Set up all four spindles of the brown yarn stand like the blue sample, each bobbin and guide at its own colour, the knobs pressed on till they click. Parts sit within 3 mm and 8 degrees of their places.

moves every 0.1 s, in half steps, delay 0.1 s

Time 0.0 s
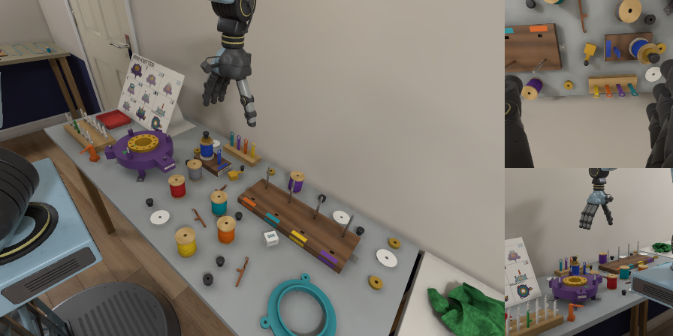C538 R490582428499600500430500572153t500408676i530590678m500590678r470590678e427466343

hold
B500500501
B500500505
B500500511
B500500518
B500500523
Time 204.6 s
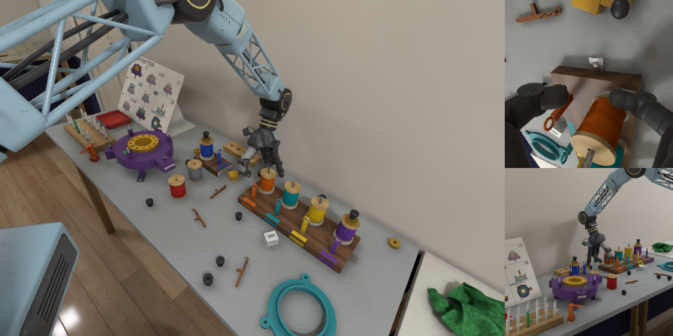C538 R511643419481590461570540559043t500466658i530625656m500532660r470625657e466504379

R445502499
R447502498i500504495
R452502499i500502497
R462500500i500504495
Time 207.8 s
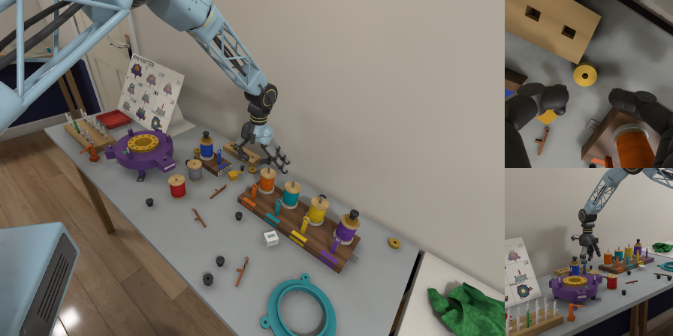C538 R513645443501600499596499473043t500466658i530623658m500532660r470625657e449498383

R496512500
R494524502
R497532502
R497538502
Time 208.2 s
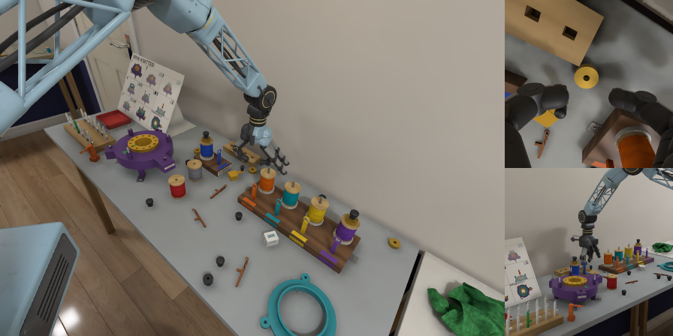C538 R512647443501600499596499473043t500466658i530623658m500532660r470625657e449500384

R498538501
R500534500
R502526499
R502516499
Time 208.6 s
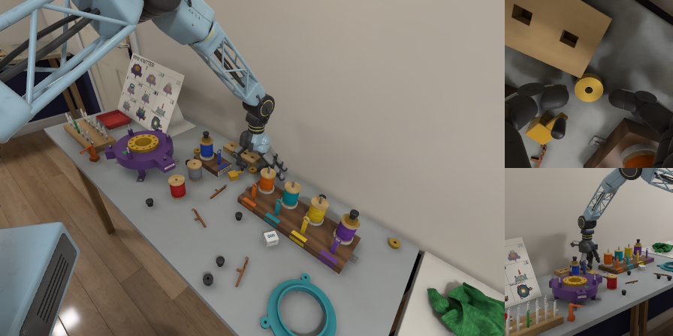C538 R511655443501600499596499473043t500466658i530623658m500532660r470625657e451505386

R500510500
hold
hold
hold
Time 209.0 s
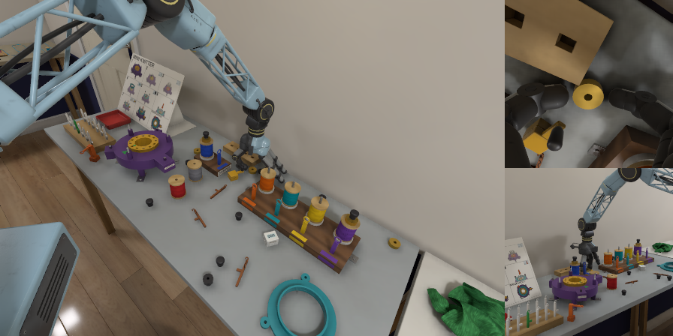C538 R512658444501600499596499473043t500466658i530623658m500532660r470625657e451507386

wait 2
R499502498t500505500m500496500
R501502497t500506500m500495500
Rm500495500
Rt500504500m500495500
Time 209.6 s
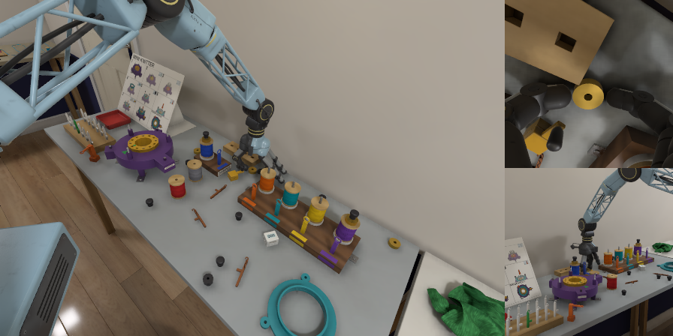C538 R512658443501600499596499473036t500470658i530623658m500529660r470625657e451507386

Rt500503500m500495500
Rm500495500
Rt500499499i500501499m500498499r500499501
Rt500501498i500498501m500496497r500496504
